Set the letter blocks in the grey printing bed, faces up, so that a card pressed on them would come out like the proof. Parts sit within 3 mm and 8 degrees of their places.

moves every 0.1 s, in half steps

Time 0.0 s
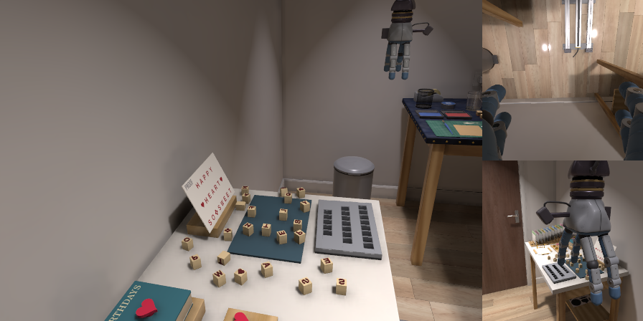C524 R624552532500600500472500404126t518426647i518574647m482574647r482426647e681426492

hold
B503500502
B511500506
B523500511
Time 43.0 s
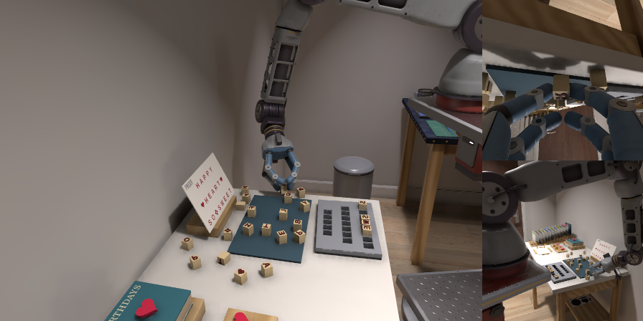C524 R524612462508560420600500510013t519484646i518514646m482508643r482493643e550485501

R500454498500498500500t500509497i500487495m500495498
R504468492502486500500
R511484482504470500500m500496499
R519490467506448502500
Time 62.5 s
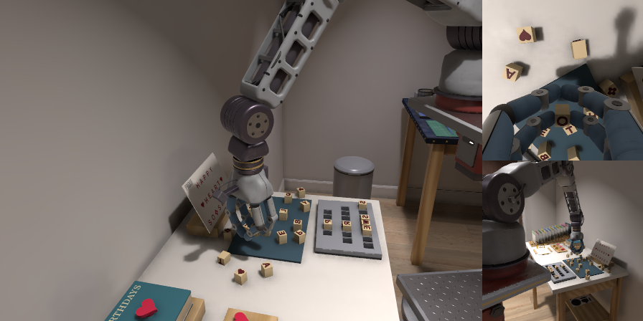C524 R498609403499600506428495570000t519492644i518505643m482514646r482484646e557476426

R500520500t500498501i500502501m500493498r500507498
R500532500t500496502i500506502m500497499r500503499
R500536500i500505502
R500532500t500501500i500499500m500492497r500509497
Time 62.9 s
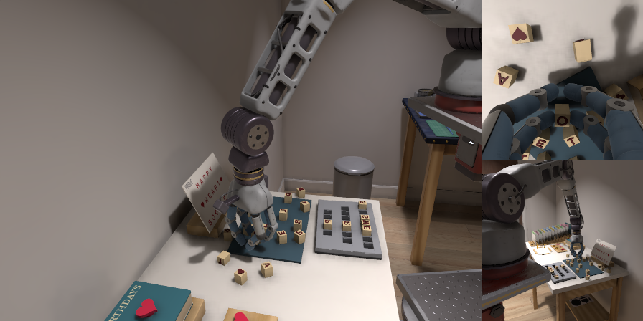C524 R498615403499600506428495570005t519489646i518510645m482514646r482483646e556481425

R500522500t500505497i500493497m500488495r500513495
R500514500
Rt500503499
Rt500498501i500502501m500493498r500507498
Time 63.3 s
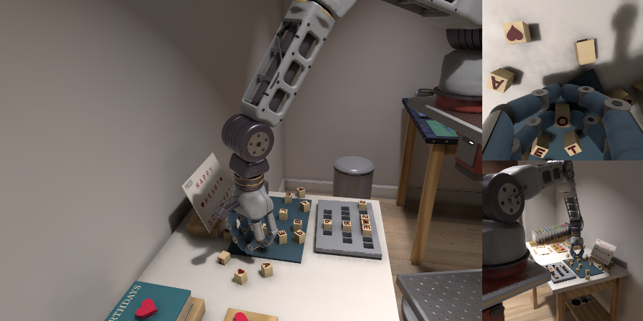C524 R498617403499600506428495570000t519492644i518505643m482514646r482484646e555483425

Rt500496502i500505502m500497499r500503499
Rm500496499r500504499
Rt500502500i500498500m500491497r500509497
Rt500504498i500495498m500489496r500511496
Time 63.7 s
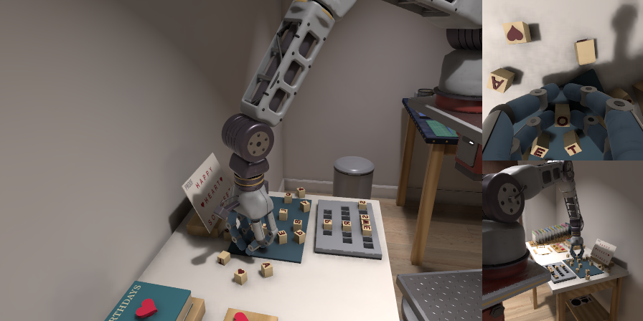C524 R498617403499600506428495570001t519490645i518508644m482514646r482484646e555483425

Rt500500499i500500499m500494497r500507497
R500502500t500492502i500509502m500502500r500500499
R500500500t500488503i500514504m500507501r500495501
Ri500512503m500507501r500495501
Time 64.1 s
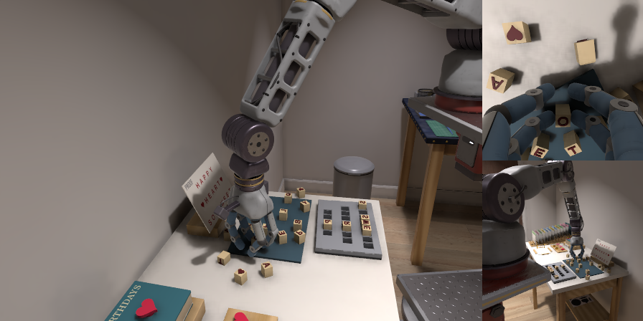C524 R498617403499600506428495570018t519482647i518516646m482518646r482482646e555483425

R500498500r500495501
R500496500m500502500r500498500
R500486500
R500476500
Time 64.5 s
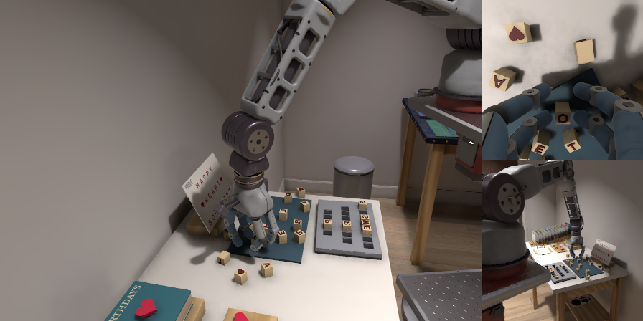C524 R498615403499600506428495570025t519479647i518521647m482521647r482479647e555482425

R500466500
R500466500500498498500
R500474502502488496500
R500488504506474494500
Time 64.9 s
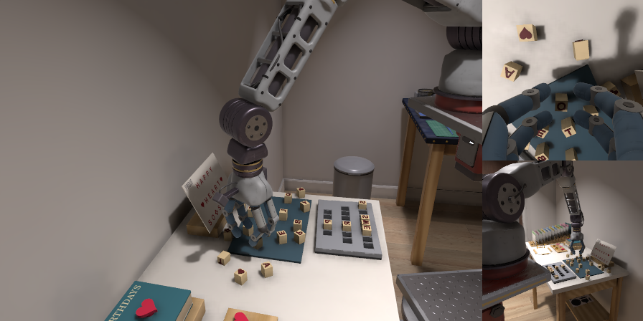C524 R498610403500600507425496565025t519479647i518521647m482521647r482479647e557478426

R498494508512456492500
R498492510518440489500
R500490512522430489500
R502492510524424489500
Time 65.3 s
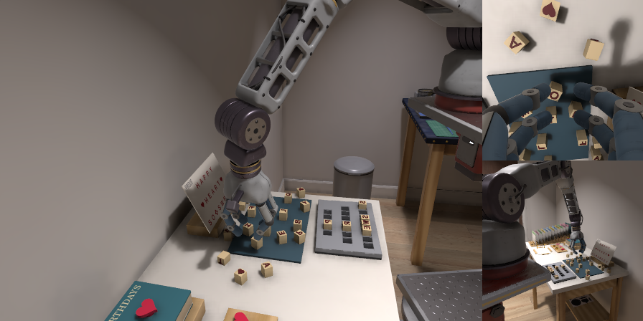C524 R498608406502598519404496528025t519479647i518521647m482521647r482479647e557479424

R502494508526422493500
R502496508526422497500
R506496506526420501500
R506498506526422503500
